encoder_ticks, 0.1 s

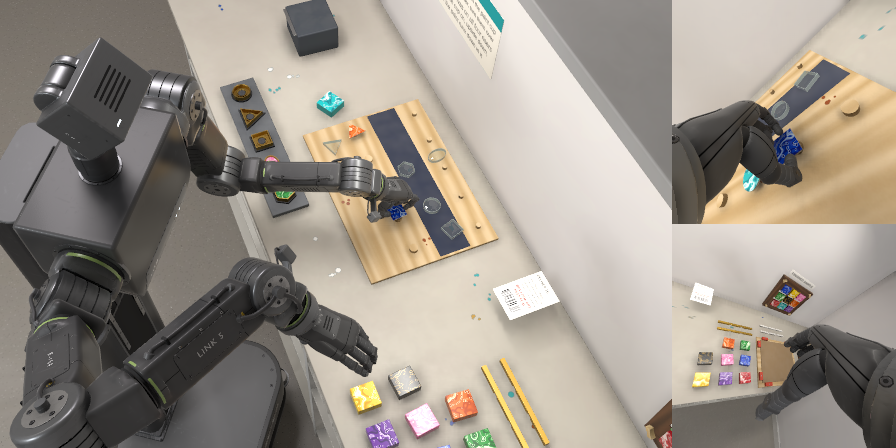R joints 144 48 -122 121 90 -68 70, 474 -166 449, 0 0 -100, 100 0 0, 81, tips 13 -10 103, 18 89 104, 3 90 105, -11 90 102, -24 88 86. L joints 0 12 6 102 -8 -72 35, 478 351 32, 1 0 -100, -80 -60 0, 19, tips 14 -17 91, 14 -60 92, 6 -37 55, -8 -34 50, -18 -33 45. Torso joints 870. Base. Camera 598 -602 1531, -14 51 -85, 97 24 -2
3686,2596,665,3429,3073,1271,2846,81,13,-10,103,18,89,104,3,90,105,-11,90,102,-24,88,86,2052,2190,2115,3205,1956,1232,2447,19,14,-17,91,14,-60,92,6,-37,55,-8,-34,50,-18,-33,45,870,0,0,2048

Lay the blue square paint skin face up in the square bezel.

3687,2597,665,3431,3073,1270,2847,81,13,-10,103,18,89,104,3,90,105,-11,90,102,-24,88,86,1948,2214,2169,3329,2010,1207,2421,5,14,-20,89,15,-56,90,6,-38,54,-9,-35,49,-18,-34,44,870,0,0,2048
